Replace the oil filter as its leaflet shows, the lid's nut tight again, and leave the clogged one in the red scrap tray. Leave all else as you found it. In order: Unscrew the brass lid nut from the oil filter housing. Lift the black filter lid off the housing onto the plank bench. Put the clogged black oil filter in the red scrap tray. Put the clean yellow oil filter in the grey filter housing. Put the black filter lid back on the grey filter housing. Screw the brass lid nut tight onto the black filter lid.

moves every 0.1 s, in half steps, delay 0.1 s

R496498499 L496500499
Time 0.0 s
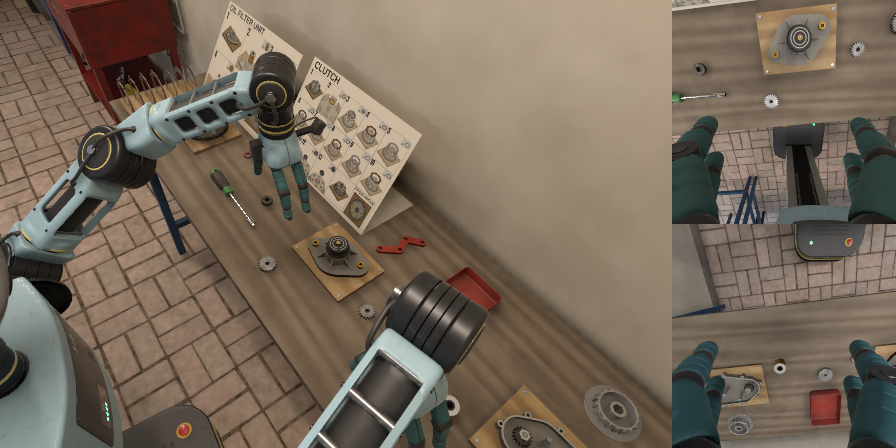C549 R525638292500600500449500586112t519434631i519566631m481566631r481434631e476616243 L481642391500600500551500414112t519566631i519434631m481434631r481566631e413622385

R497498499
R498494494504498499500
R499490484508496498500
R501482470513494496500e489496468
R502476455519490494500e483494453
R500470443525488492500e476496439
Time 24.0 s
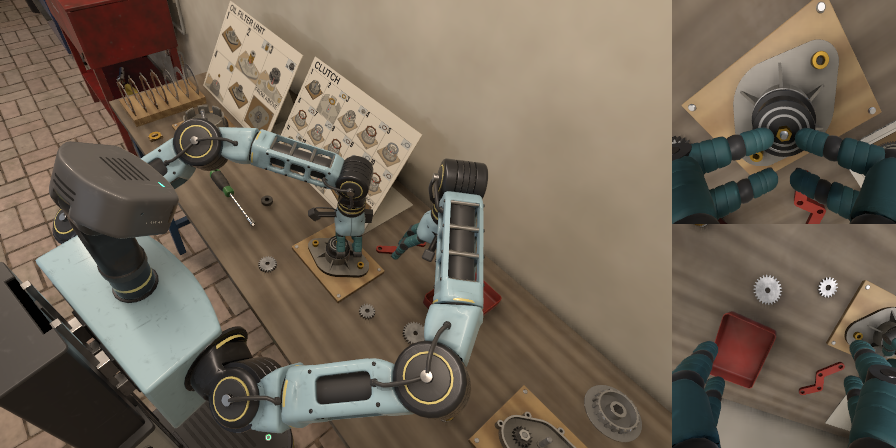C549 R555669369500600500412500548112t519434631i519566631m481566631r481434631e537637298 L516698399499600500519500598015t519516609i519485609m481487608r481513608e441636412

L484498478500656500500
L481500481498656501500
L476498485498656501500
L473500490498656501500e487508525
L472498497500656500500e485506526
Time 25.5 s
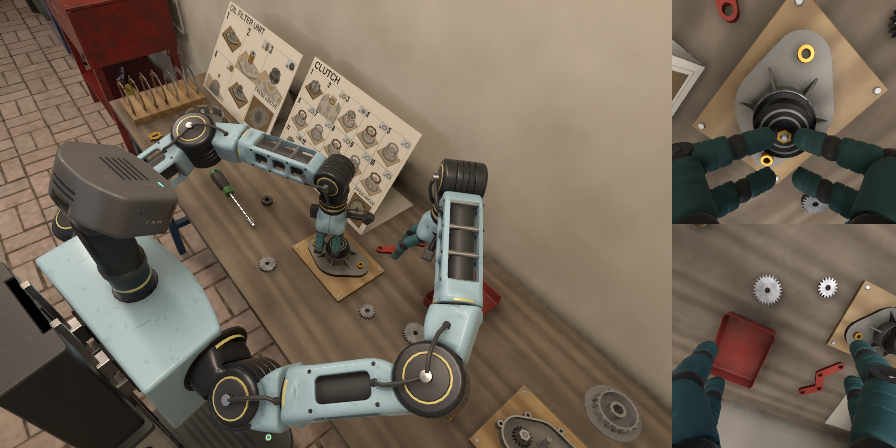C549 R555668369500600500412500548112t519434631i519566631m481566631r481434631e537637298 L507698402500600500459500409013t519515609i519486609m481486609r481514609e434645426

L514500518500656500500e513518494
L517500513500648500500e513514489
L511498507500606500500e511508490
L505498503500558500500e506506494
hold
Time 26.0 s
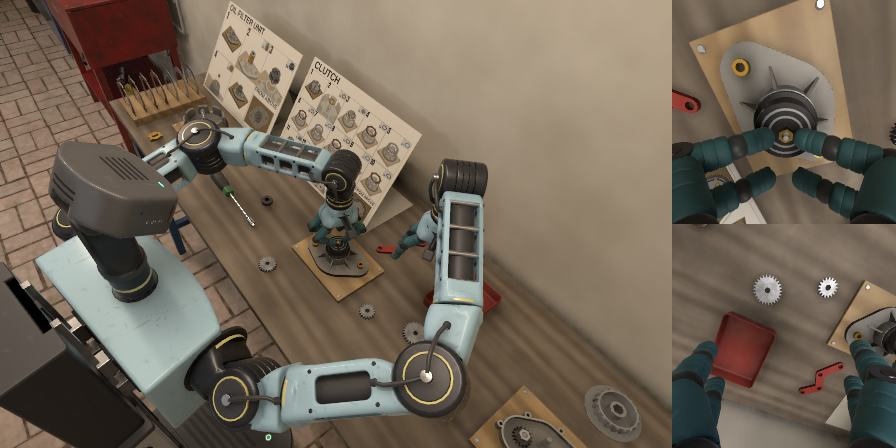C549 R555669369500600500412500548112t519434631i519566631m481566631r481434631e537637298 L510698404500600500403500474013t519515609i519486609m481486609r481514609e436648425

hold
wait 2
Lt500495500i500505500m500505500r500495500
hold
Li500505500
Lt500501500i500505500m500505500r500495500
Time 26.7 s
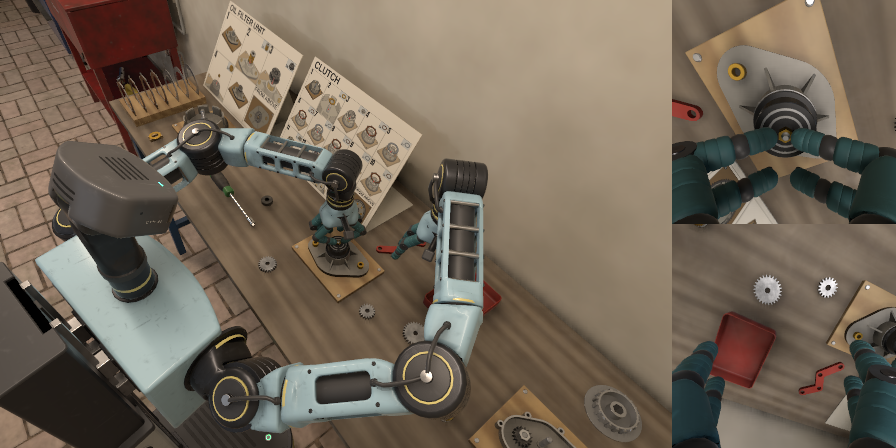C549 R555669369500600500412500548112t519434631i519566631m481566631r481434631e537637298 L510698404500600500403500477006t519511609i519489609m481489609r481511609e436648425

Li500500499m500505500r500495500
Li500500499m500505500
Lt500498499i500503498m500501499r500499499
L496500499500496500500t500496498i500505497m500502497r500498497
L494500500500478500500
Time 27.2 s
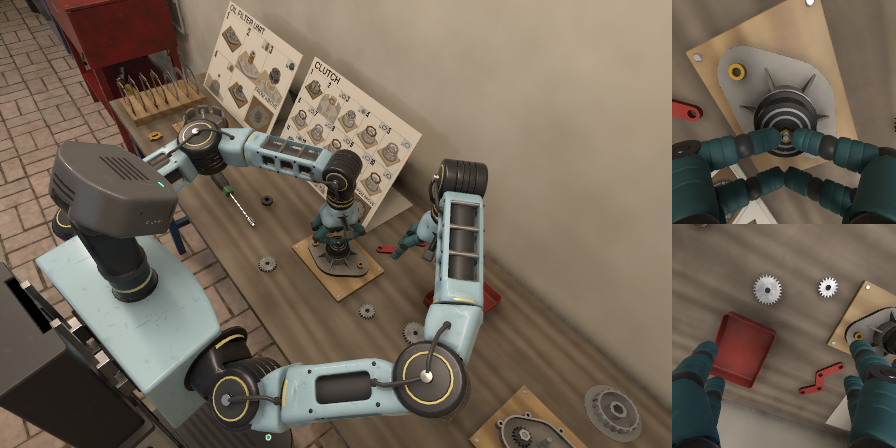C549 R555669369500600500412500548112t519434631i519566631m481566631r481434631e537637298 L510698404500600500403500476004t519511609i519491609m481493609r481507609e436648424

L489500497500450500500
L485500494500418500500i500503499
L482500491500390500500t500499500m500502499r500498499
L480500485500370500500
L484500482500360500500e492482501
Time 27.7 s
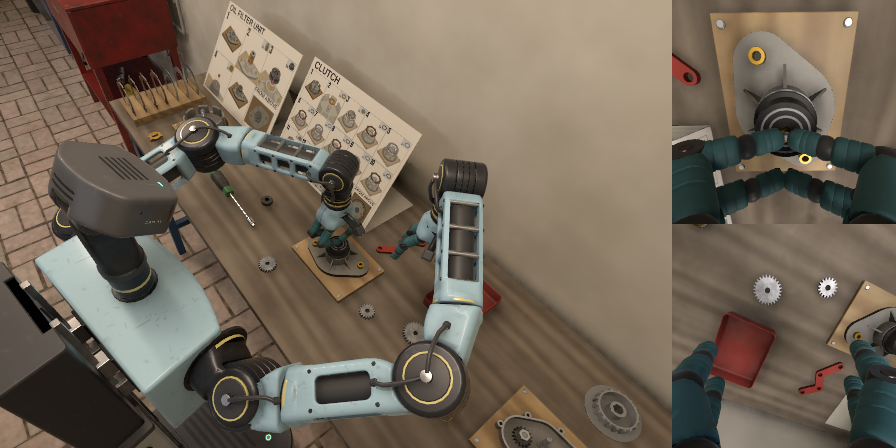C549 R555668369500600500412500548112t519434631i519566631m481566631r481434631e537637298 L508698403500600500432500427001t519510608i519492608m481494608r481507608e435646426

L487502479500356500500e496478495
L492502475500356500500
L496502476500356500500
L501502477500356500500
L505502477500356500500
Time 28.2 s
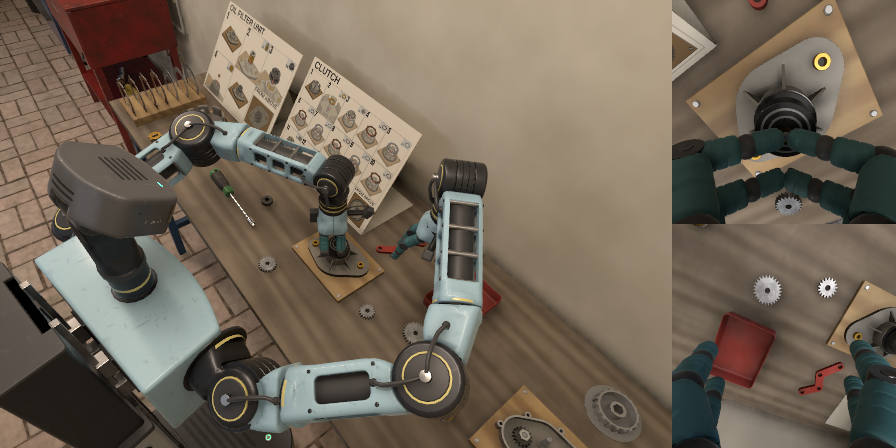C549 R555668369500600500412500548112t519434631i519566631m481566631r481434631e537637298 L507698399500600500527500404001t519510608i519492608m481494608r481507608e434642424

L510502480500356500500
L515502482500356500500
L518502486500356500500
L520502491500356500500e519486467
L522502495500356500500
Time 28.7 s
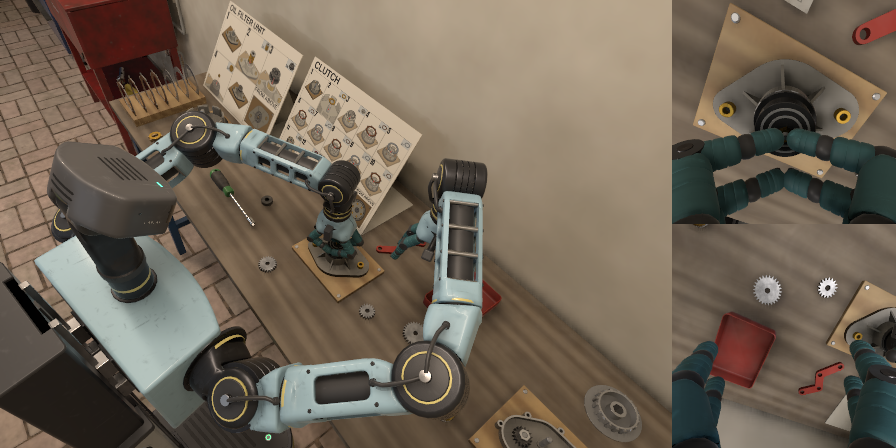C549 R555668369500600500412500548112t519434631i519566631m481566631r481434631e537637298 L510698395500600500597500474001t519510608i519492608m481494608r481507608e437639419

L521502499500358500500
L520502504499358498500
L520502510499356498500
L517500513499356498500
L514502518500356500500
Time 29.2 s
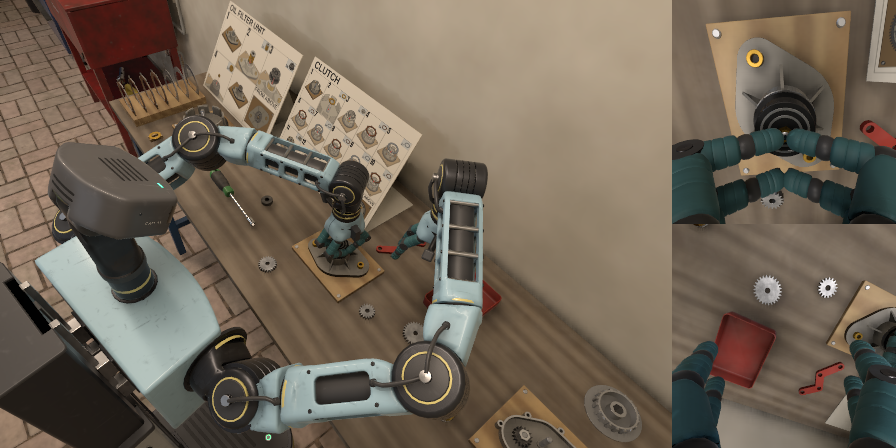C549 R555668369500600500412500548112t519434631i519566631m481566631r481434631e537637298 L514697396500600500572500570001t519510608i519492608m481494608r481507608e440637414

L511502520500356500500
L506502523500356500500
L501502523499356498500e499486490
L495500525501356497500
L491502524502356499500
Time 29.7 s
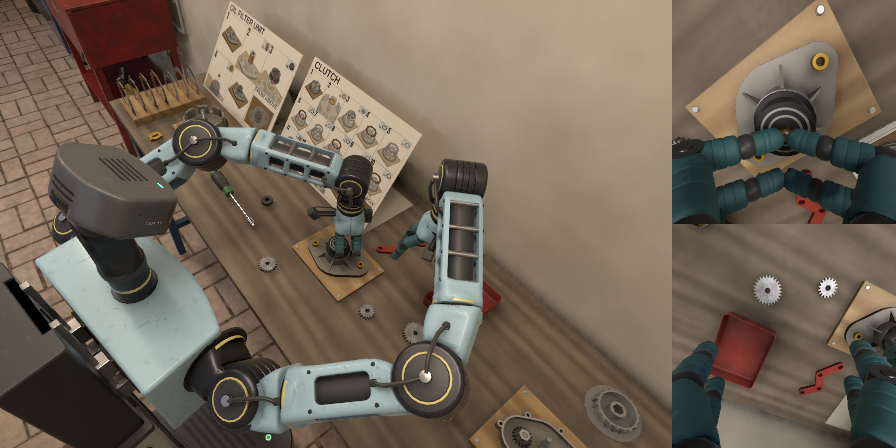C549 R555668369500600500412500548112t519434631i519566631m481566631r481434631e537637298 L516697401500600500477500597001t519510608i519492608m481494608r481507608e440635411

L489502518500382500500
L491502511500424500500
hold
hold
hold
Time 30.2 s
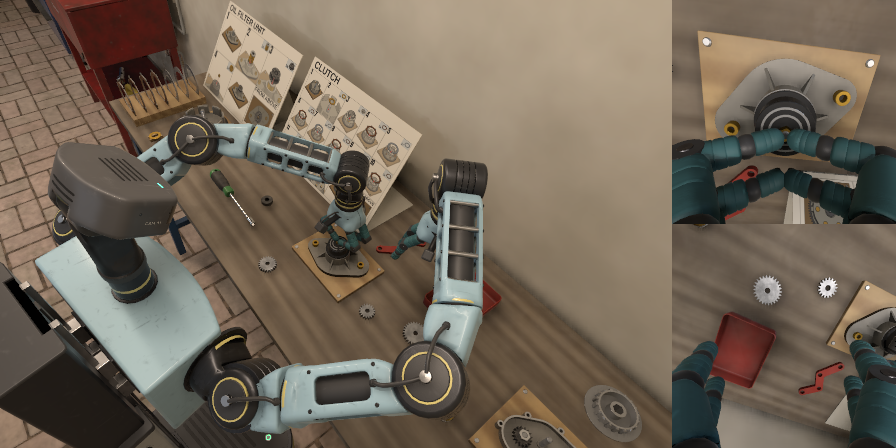C549 R555668369500600500412500548112t519434631i519566631m481566631r481434631e537637298 L515697403499600500430500572001t519510608i519492608m481494608r481507608e439632411

hold
L498500501500500500500
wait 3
L498500501500500500500t500498499i500503499m500503498r500497498
hold
Lt500497498i500505497m500504497r500496497
hold
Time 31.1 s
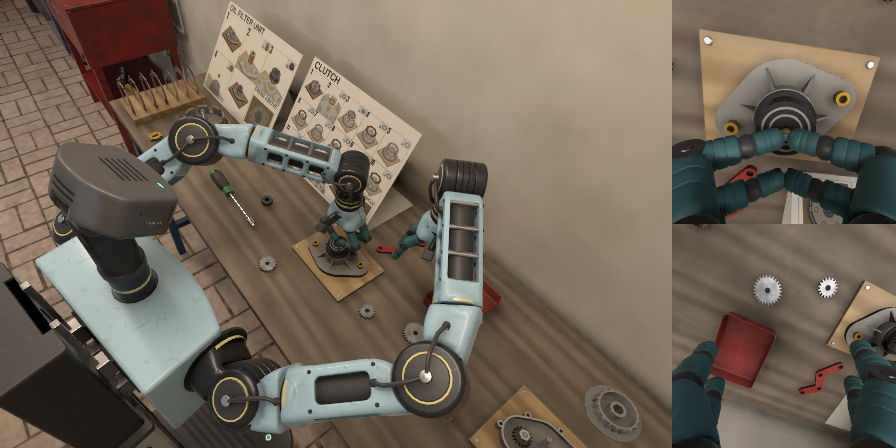C549 R555668369500600500412500548112t519434631i519566631m481566631r481434631e537637298 L515697403499600500430500571001t519510608i519493608m481494608r481506608e439633410

Lt500496498i500506497m500505497r500495497
Lt500498499i500503499m500502499r500498499
L496502501501502497500t500501500i500499500m500499500r500501500
L500502500501522497500t500503500i500497500m500497500r500503500
L503502495499554498500t500505500i500495500m500495500r500505500
L504502488500592500500
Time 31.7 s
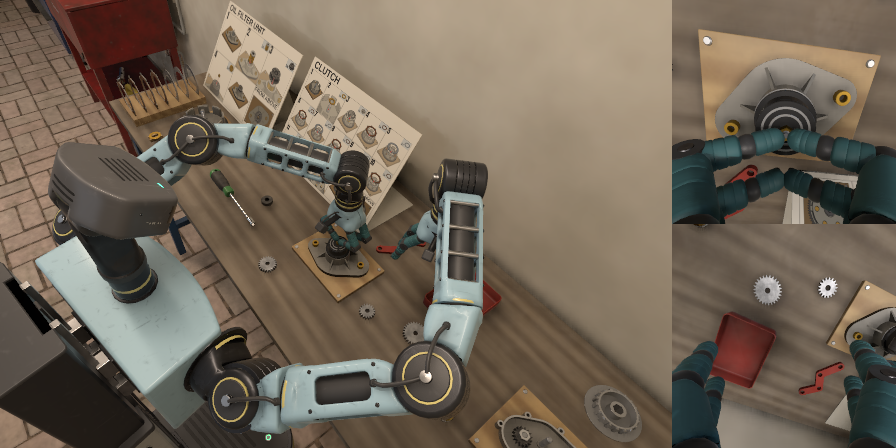C549 R555668369500600500412500548112t519434631i519566631m481566631r481434631e537637298 L515697403500600500435500576004t519511608i519492608m481492608r481508608e439633411

L505502482500622500500t500501500
L503500476500642500500
L498498473500652500500
L492498475500656500500i500498500m500499500r500501500
L486498477500656500500m500497500r500502500
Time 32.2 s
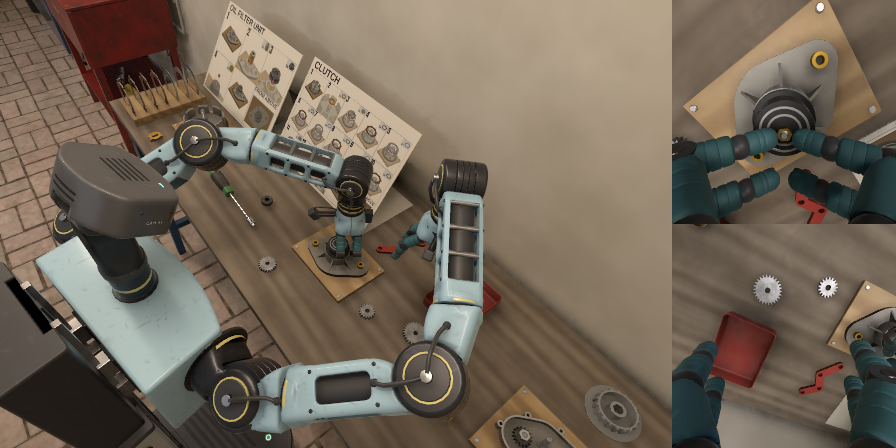C549 R555668369500600500412500548112t519434631i519566631m481566631r481434631e537637298 L516698399499600500520500598009t519513608i519488609m481489608r481511608e440637412

L481500481500656500500t500501501m500497501r500502501
L478500484500656500500r500502501
L475500487500656500500
L472498492500656500500e487506525
L472498499498656501500e485508526
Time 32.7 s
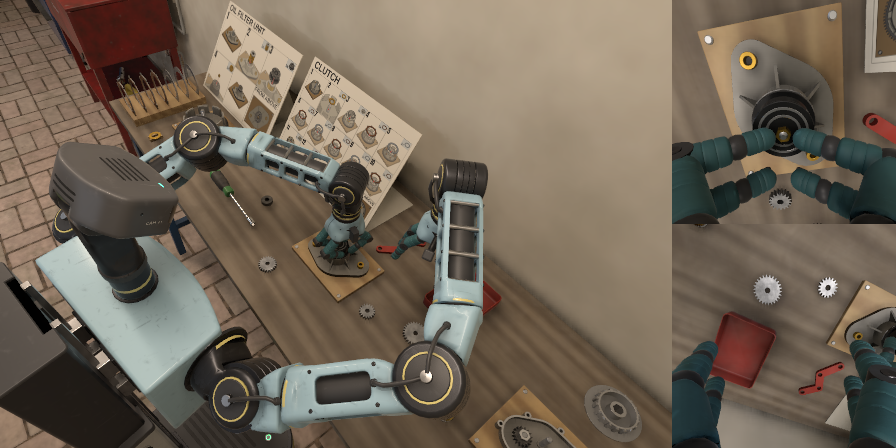C549 R555669369500600500412500548112t519434631i519566631m481566631r481434631e537637298 L512698395500600501597500524012t519514609i519486609m481486609r481514609e438638417

L472498505498656501500
L474500511498656501500
L477498514500656500500
L481500519500656500500
L486498521500656500500
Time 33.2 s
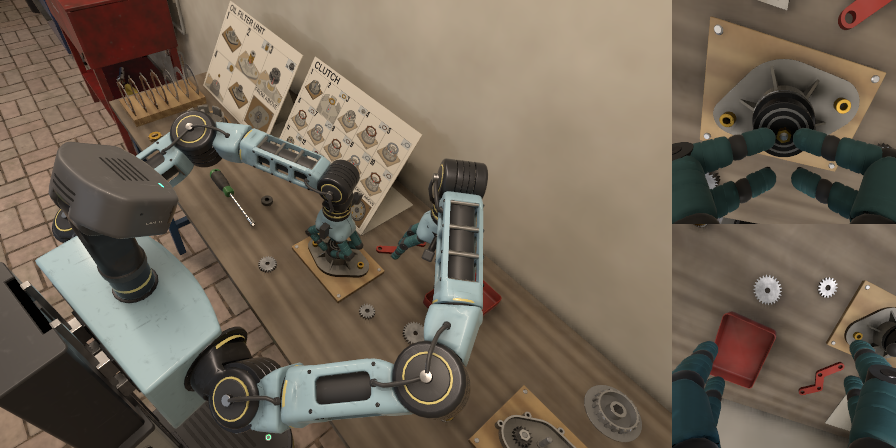C549 R555669369500600500412500548112t519434631i519566631m481566631r481434631e537637298 L508698397500600500564500423012t519514609i519486609m481486609r481514609e435641423

L490500522500656500500
L495500525500656500500
L502500525500656500500
L507498523500656500500e506516500
L511498520500656500500e511514494
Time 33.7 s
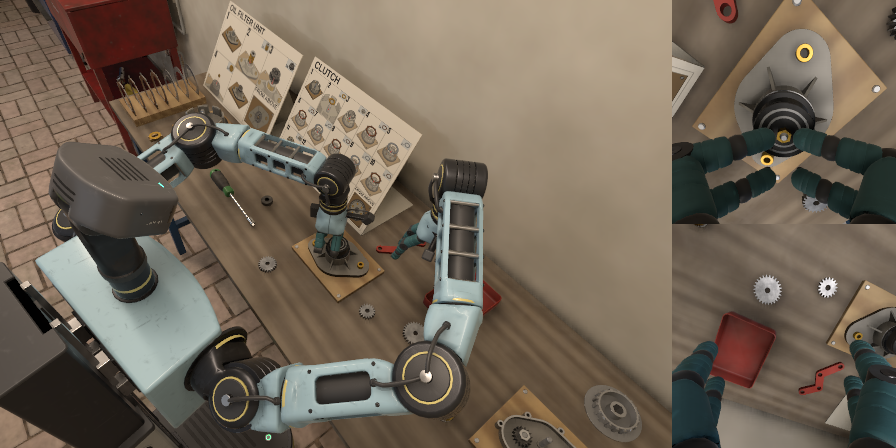C549 R555669369500600500412500548112t519434631i519566631m481566631r481434631e537637298 L507698402500600500458500409012t519514609i519486609m481486609r481514609e434646426

L516498516500656500500e515514489
L514500510500626500500
L508500506500578500500
hold
hold
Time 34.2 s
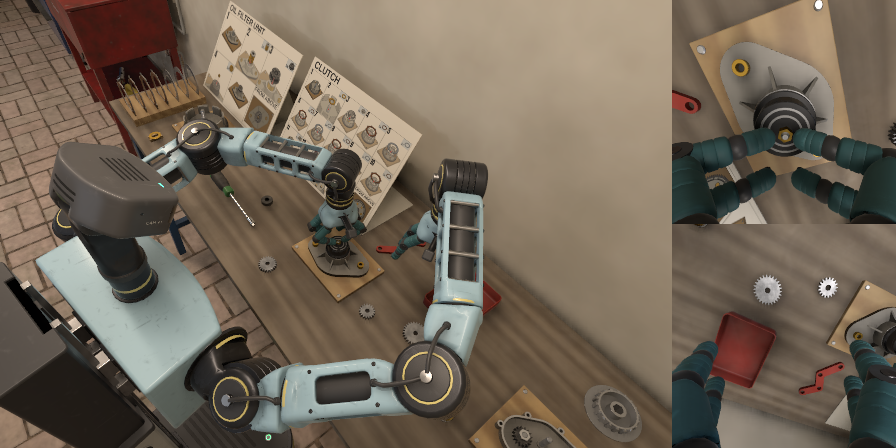C549 R555669369500600500412500548112t519434631i519566631m481566631r481434631e537637298 L510698404499600499403499474012t519514609i519486609m481486609r481514609e436648425

hold
hold
Lt500495500i500505500m500505500r500495500
hold
hold
Lt500501500i500505500m500505500r500495500
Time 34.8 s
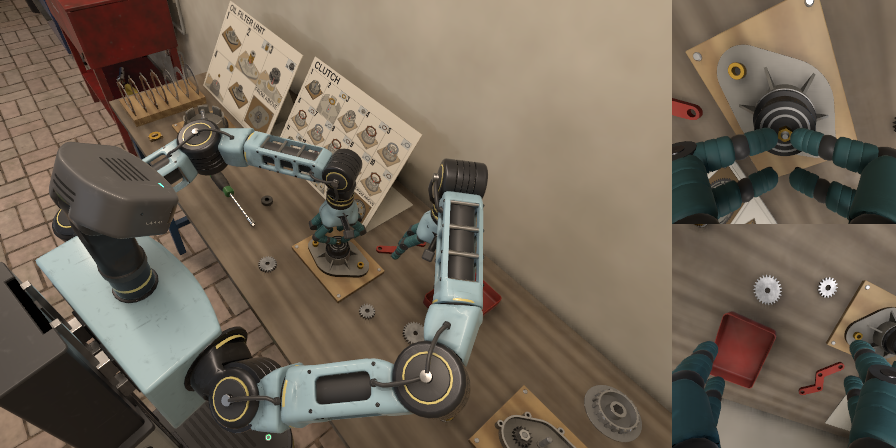C549 R555669369500600500412500548112t519434631i519566631m481566631r481434631e537637298 L510698404500600500403499476005t519511609i519489609m481490609r481510609e436648425

Li500499500m500505500r500495500
L497500499500496500500i500499500
L495500497500486500500t500497498i500503498m500502498r500498498
L491498497502462499500t500496498i500505497m500502497r500498497
L486498496502432499500
